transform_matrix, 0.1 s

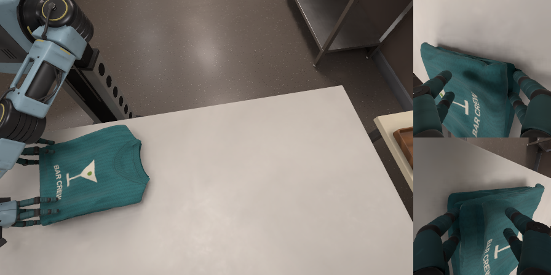R 303 25 76, -23 57 -79, -30 73 62, 65, tips 18 -40 135, 19 42 135, -19 42 135, -19 -38 135. L 496 104 75, -23 57 -79, 30 -73 -62, 89, tips 18 53 133, 19 -52 132, -19 -52 132, -19 50 133. Base. Camera 547 628 852, -41 -4 -91, -8 100 -1
right matrix: -0.925 -0.301 -0.231 0.303 -0.380 0.727 0.572 0.025 -0.004 0.617 -0.787 0.076; gripper: 0.065; thumb: 0.018 -0.040 0.135; index: 0.019 0.042 0.135; middle: -0.019 0.042 0.135; ring: -0.019 -0.038 0.135
left matrix: 0.923 0.304 -0.235 0.496 0.384 -0.727 0.569 0.104 0.003 -0.616 -0.788 0.075; gripper: 0.089; thumb: 0.018 0.053 0.133; index: 0.019 -0.052 0.132; middle: -0.019 -0.052 0.132; ring: -0.019 0.050 0.133
base: 0.000 0.000 0.000

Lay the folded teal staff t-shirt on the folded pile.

right matrix: -0.925 -0.301 -0.232 0.307 -0.380 0.732 0.565 0.019 0.000 0.611 -0.792 0.078; gripper: 0.112; thumb: 0.018 -0.071 0.129; index: 0.019 0.066 0.131; middle: -0.019 0.066 0.131; ring: -0.019 -0.071 0.129
left matrix: 0.923 0.304 -0.235 0.499 0.385 -0.730 0.566 0.100 0.001 -0.612 -0.791 0.078; gripper: 0.112; thumb: 0.018 0.069 0.130; index: 0.019 -0.066 0.131; middle: -0.019 -0.066 0.131; ring: -0.019 0.069 0.131
